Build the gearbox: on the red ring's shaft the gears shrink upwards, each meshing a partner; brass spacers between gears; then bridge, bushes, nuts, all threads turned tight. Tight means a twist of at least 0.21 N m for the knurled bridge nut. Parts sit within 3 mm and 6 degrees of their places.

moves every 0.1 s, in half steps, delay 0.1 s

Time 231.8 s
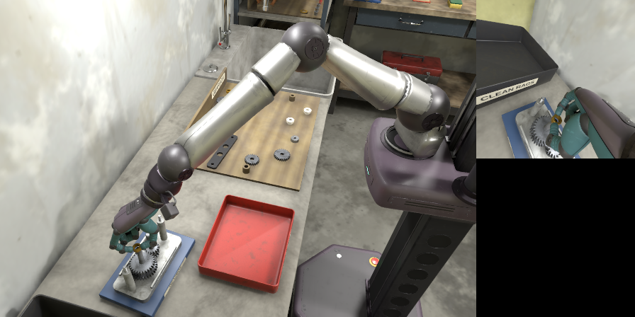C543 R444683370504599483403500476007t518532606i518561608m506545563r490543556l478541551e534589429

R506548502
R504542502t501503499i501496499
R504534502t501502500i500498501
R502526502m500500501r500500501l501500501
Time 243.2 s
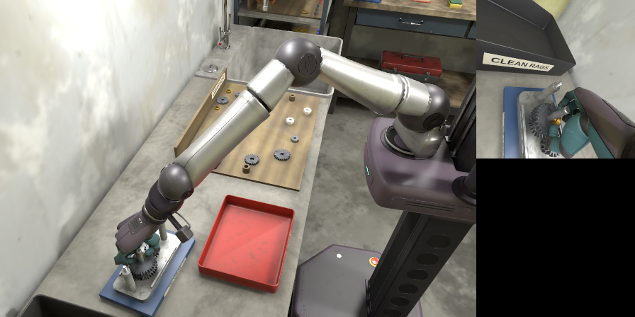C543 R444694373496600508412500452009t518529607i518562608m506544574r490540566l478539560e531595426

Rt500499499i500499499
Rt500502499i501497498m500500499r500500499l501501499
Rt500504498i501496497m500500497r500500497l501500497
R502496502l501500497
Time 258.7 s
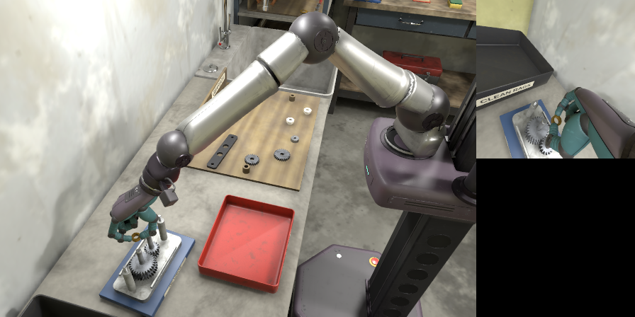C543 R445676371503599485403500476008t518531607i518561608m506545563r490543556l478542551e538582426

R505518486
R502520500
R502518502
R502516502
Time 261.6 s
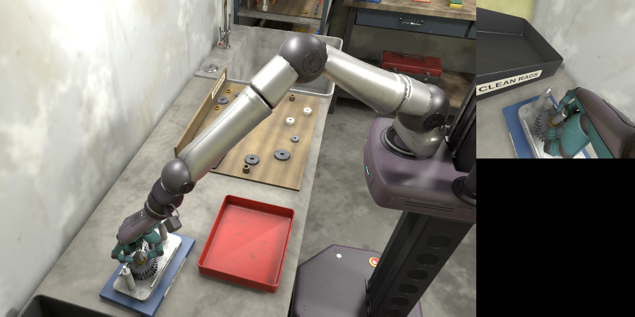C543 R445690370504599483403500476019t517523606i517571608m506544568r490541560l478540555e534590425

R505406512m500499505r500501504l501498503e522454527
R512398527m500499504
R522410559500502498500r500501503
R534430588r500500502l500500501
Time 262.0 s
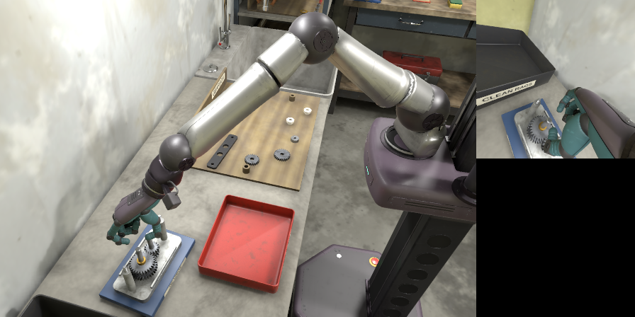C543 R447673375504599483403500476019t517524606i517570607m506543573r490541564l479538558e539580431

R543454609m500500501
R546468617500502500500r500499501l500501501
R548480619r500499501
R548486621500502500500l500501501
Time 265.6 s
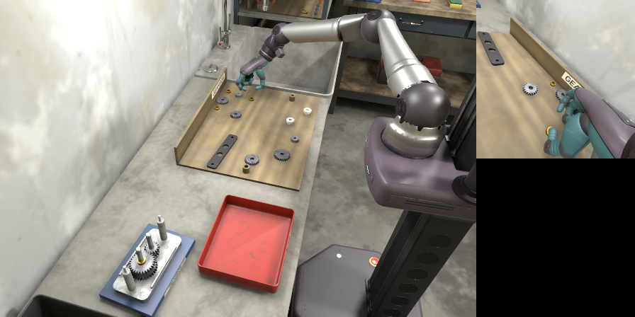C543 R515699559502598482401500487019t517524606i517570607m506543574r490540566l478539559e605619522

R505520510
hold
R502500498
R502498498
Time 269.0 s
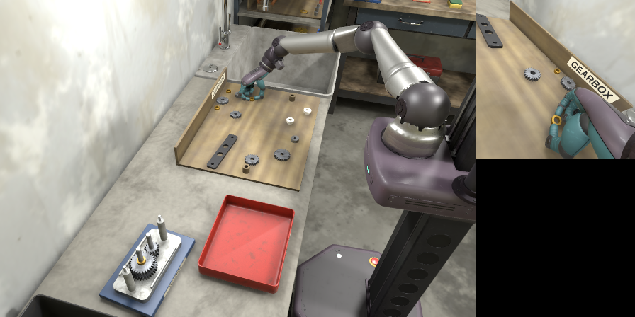C543 R515710560502598482401500487007t518531606i518562607m506543572r490540564l479539557e603626523

R502484498t500501500i501495499m500500497r500500497
R502474498t499500500i501496499m500500497l500500498
R502466498m500500497r500501498l500501499
R500458498
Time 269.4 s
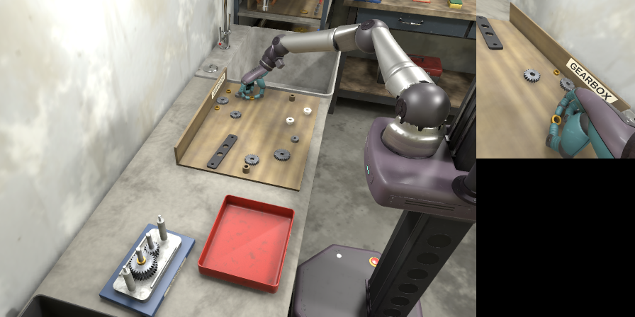C543 R515707560502598482401500487007t518531606i518561608m506543568r490540561l479540555e603623523

R500454498t500501499
R502466498
hold
hold
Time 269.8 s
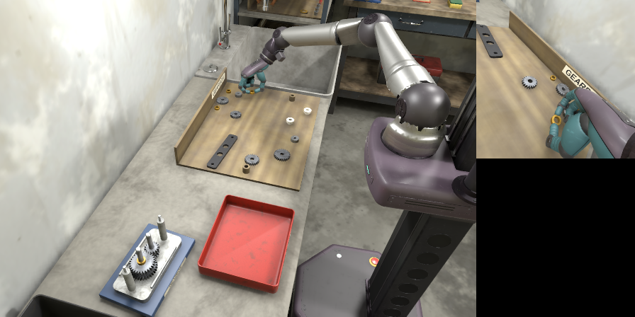C543 R515700560502598482401500487007t517530606i518561608m506543567r490541560l479540554e604619522

hold
R497480488
R492462474e512474497
R483446453e516458495
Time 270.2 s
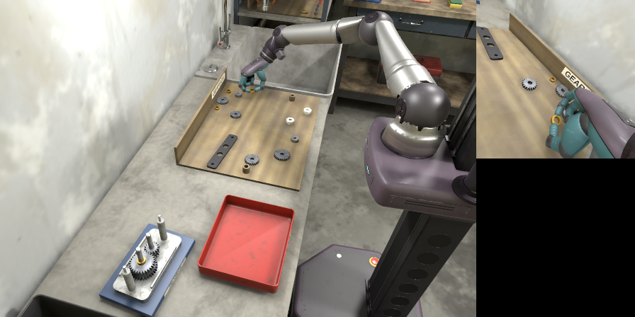C543 R514697558502598482401500487007t517530606i518561608m506543567r490541560l479540554e605617522

R476444433
R468446412500498500500
R463450398
R461454388500498500500
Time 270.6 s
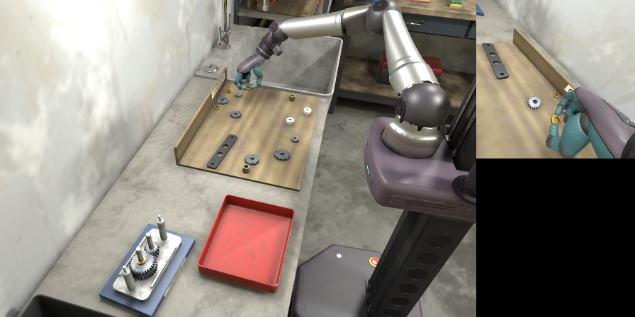C543 R509688544502598483401500486007t517530606i518561608m506543567r490541560l479540554e607606520

R458458384500498500500
R458462382500498500500
R458464382500498500500
R458468382
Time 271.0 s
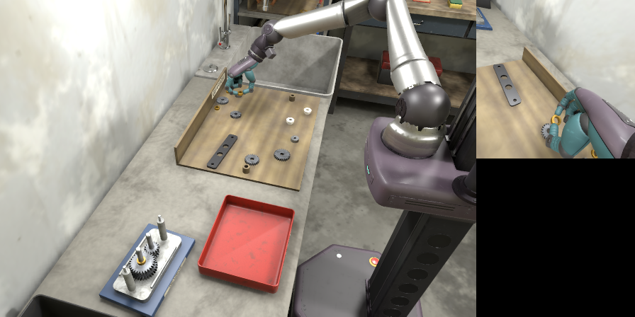C543 R501681524503598483401500485007t517530606i518561608m506543567r490541560l479540554e603595516

R458470380500496500500e466454474
R456472381
R456472381
R456474381498498502500
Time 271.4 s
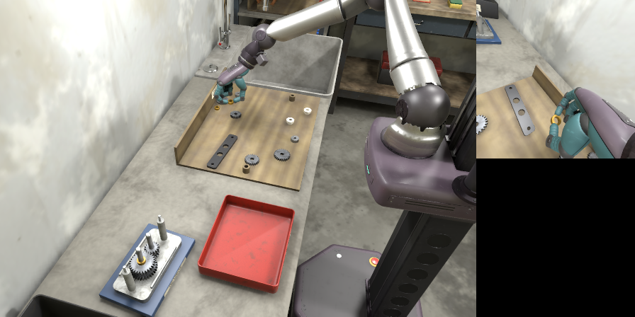C543 R493676502503599483401501483007t517530606i518561608m506543567r490541560l479540554e596586510

R456476379
R458478380500498500500
R458478380500498500500
R456478381
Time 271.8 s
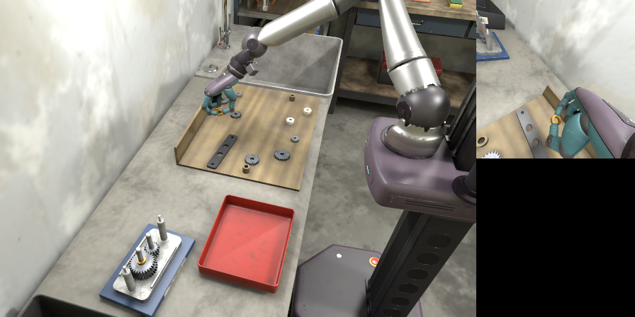C543 R484672481503598483402500482007t517530606i518561608m506543567r490541560l479540554e586577502

R456480381500498500500
R456482379500496500500
R456484379
R456484381
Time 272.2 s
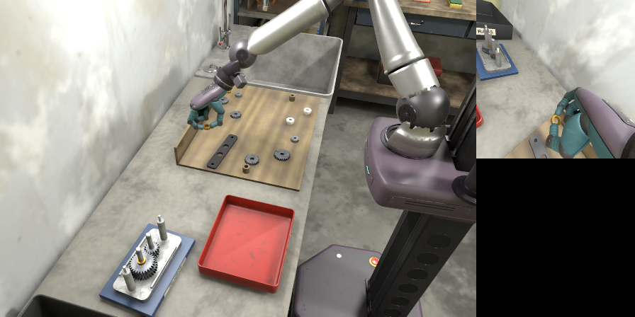C543 R476669459504598483402500480007t517530606i518561608m506543567r490541560l479540554e574571490

R456486381500498502500
R458488380
R456490381500498502500
R456490381500498500500e443496422
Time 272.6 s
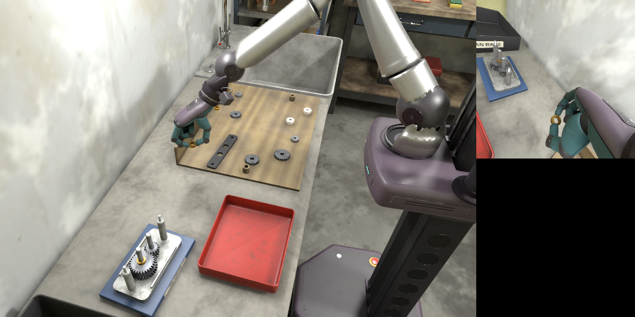C543 R468667437504598483402500479007t517530606i518561608m506543567r490541560l479540554e563568476

R456492381500498500500
R456494381500498500500
R458498380500498502500
R458502380500498502500
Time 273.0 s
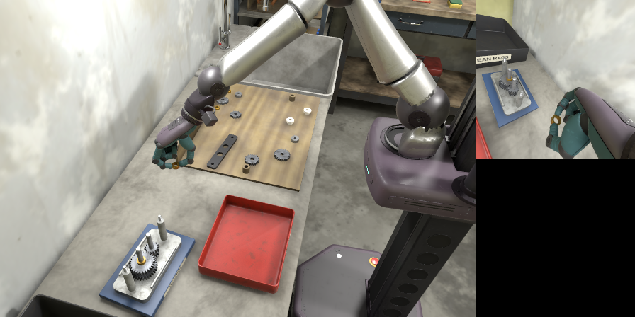C543 R459666415504598483402500478007t517530606i518561608m506543567r490541560l479540554e553568461

R458506384500498502500
R459510390500498500500
R464514402500498500500
R471520418
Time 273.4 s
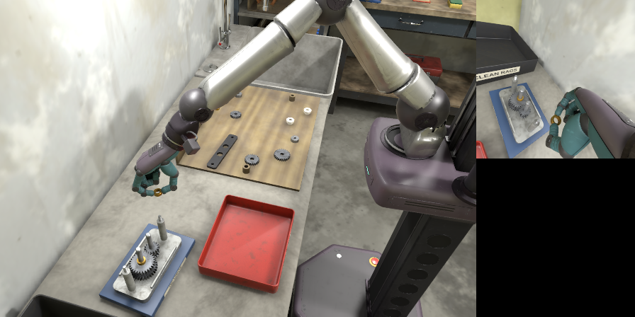C543 R452668394505598483403500476007t517530606i518561608m506543567r490541560l479540554e545573446

R478526435
R485530455
R492530472
R497520488
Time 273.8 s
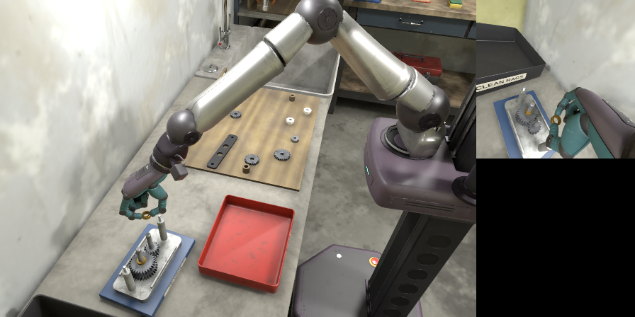C543 R448674384505598483403500476007t517530606i518561608m506543567r490541560l479540554e540578438

hold
R502500502
hold
hold
hold
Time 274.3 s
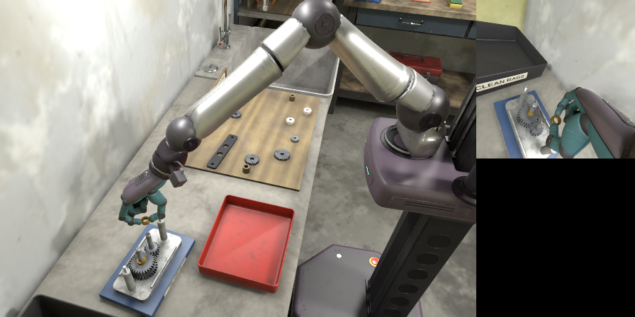C543 R448675384504598483403500476007t517530606i518561608m506543567r490541560l479540554e539579437

hold
R504496504
R504496506
hold
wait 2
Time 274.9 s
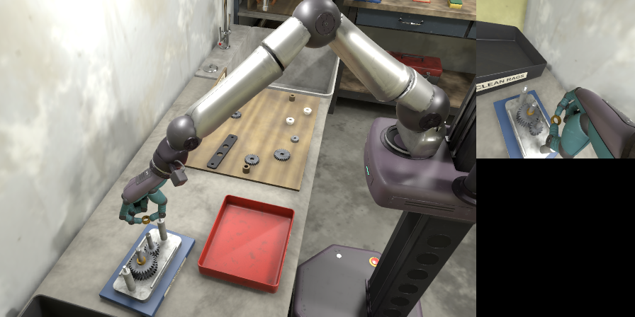C543 R448675385504598483403500476007t517530606i518561608m506543567r490541560l479540554e540578437

R505504484502500500500
R508510469504500500500
R508518469
R505520484504500500500
R502520498
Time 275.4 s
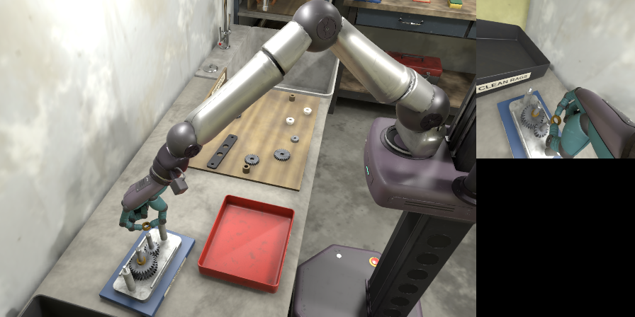C543 R449677380505599485403501476007t517530606i518561608m506543567r490541560l479540554e539580432

R502518502
R502516504
R504514502
R504512502
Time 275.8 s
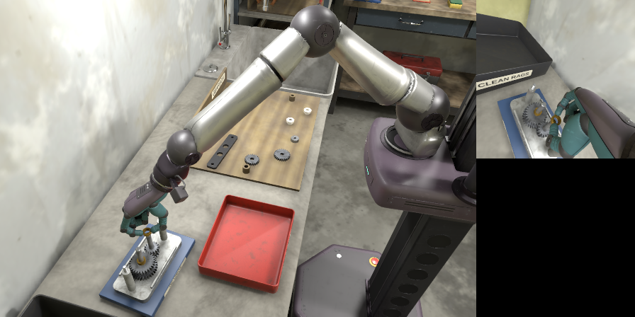C543 R449681380505599486403501476007t517530606i518561608m506543567r490541560l479540554e538581431

R502512502498500500500
R502514504
R502520504
R504532504496500502500
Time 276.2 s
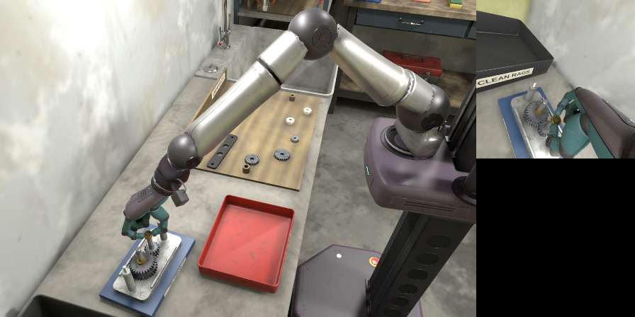C543 R449684380505599485403501476007t517530606i518561608m506543567r490541560l479540554e537583431

R504542504
R502542506
R502534504
R502524502
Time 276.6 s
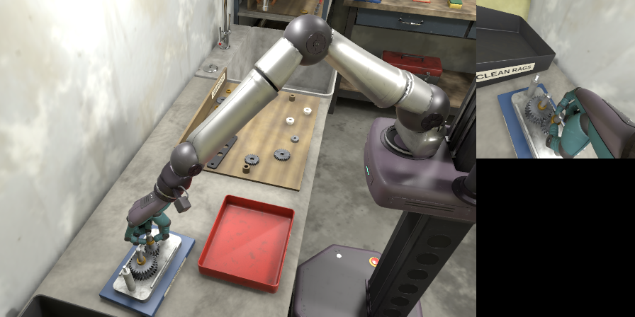C543 R449691381504599484403500476007t517530606i518561608m506543567r490541560l479540554e535587431

R502516502
R502510502
R502506502
hold
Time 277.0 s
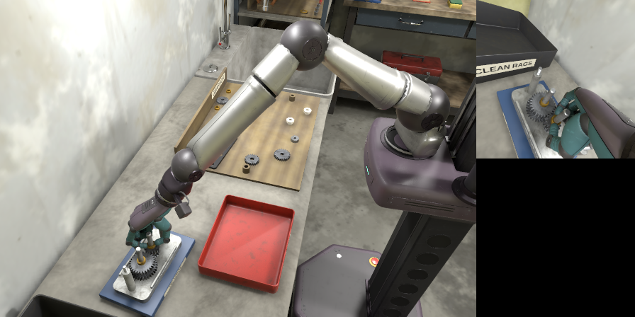C543 R449695381504599484403500476007t517530606i518561608m506543567r490541560l479540554e534588431

R502500502
hold
hold
hold
Ri500498500m500500501
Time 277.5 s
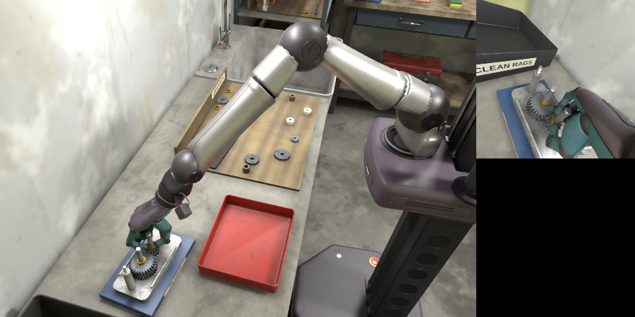C543 R449695381504599484403500476007t517530606i518561608m506543567r490541560l479540554e534588431

R502496502t499500500i500499500m500500501
Rt500498500i500502500m500500499
R502492502t500495500i500504499m500500499
R502480500t500490501i499512499m500500501r500500502l500500501
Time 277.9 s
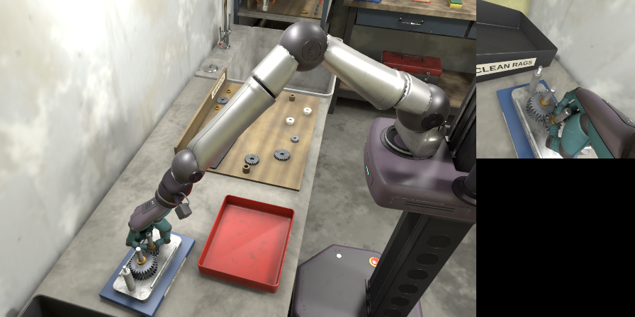C543 R449695381504599484403500476011t517528606i518564608m506543567r490541560l479540554e534588431

R504464500t498488502i498515500m500500505r500499503l500499502
R504442502t498491501i498511500m500500506l500498503
R502422504r500500502l500499503
R505404516t500499499m500500503r500500502e526456534
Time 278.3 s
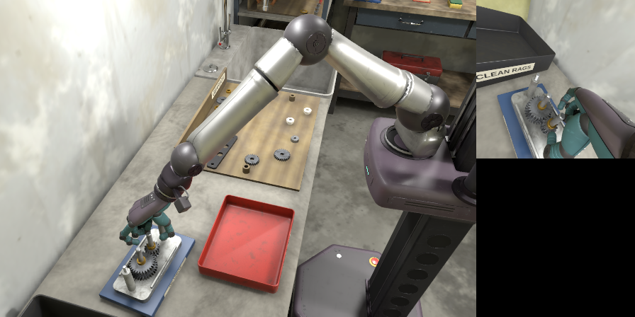C543 R449686381504599484403500476030t515516608i516578608m506543573r490540563l479539558e537583432

R512396529r500500502l500500502e533450548
R524408565r500500502e540446564
R534430594500502500500
R542458616498504498500
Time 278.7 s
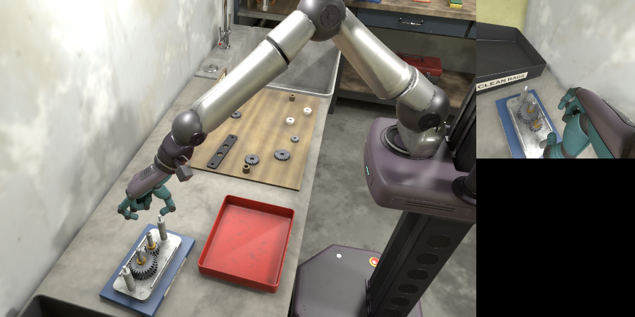C543 R452670390504599484403500477030t516516607i516578608m506543574r490540565l478539559e544573442

R542474624498504498500
R544486627500504498500
R544494627500504500500
R544500627500504500500
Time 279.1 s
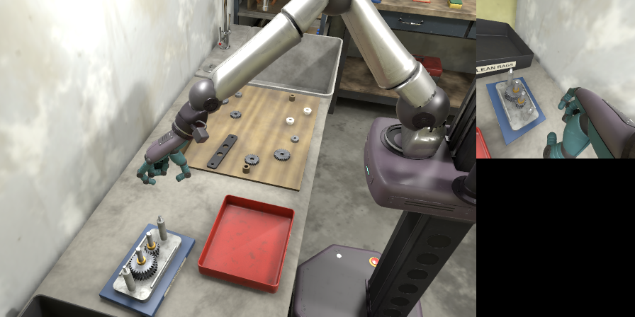C543 R459666413504598483402500480030t516516607i516578608m506543574r490540566l478539559e553567458

R544504627500504500500
R544508627500504500500
R544510627500504500500
R544514625500504500500
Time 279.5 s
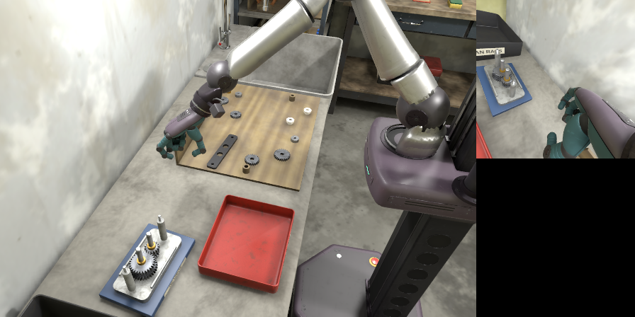C543 R467668436503599483402500482030t516516607i516578608m506543574r490540566l478539559e562567474

R544516625500504500500
R544518625500504498500
R544520625500504498500
R544522625500504500500e557538580
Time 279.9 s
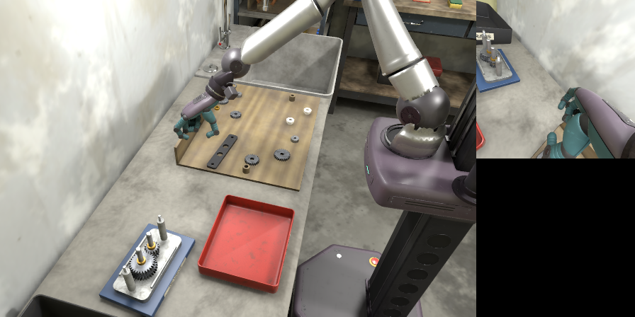C543 R475671459503598483401500485030t516516607i516578608m506543574r490540566l478539559e572571489

R544524623500506500500e559544576
R544528623e559546572
R542528622500504500500e556548564
R542530622500504500500
